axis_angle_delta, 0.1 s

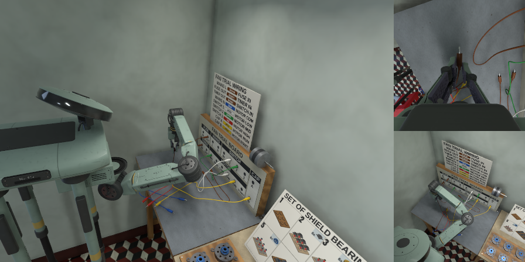R 603 221 128, 3 12 -99, 96 -27 0, 11. Base. Camera 185 -874 867, 40 79 -46, 90 -42 7

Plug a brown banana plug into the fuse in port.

position: 0.0 0.0 0.0; gripper: 0.1
